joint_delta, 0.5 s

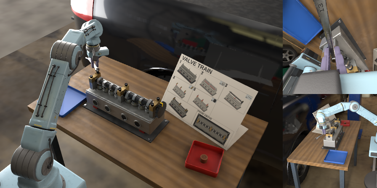R joints -17 48 11 59 -35 96 -64, 638 238 201, -12 -2 -99, 87 -49 -9, 12. Torso joints 493. Base. Camera -224 -666 1030, 63 44 -64, 57 -82 0

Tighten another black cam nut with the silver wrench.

R500510500486497512492488 B500500500
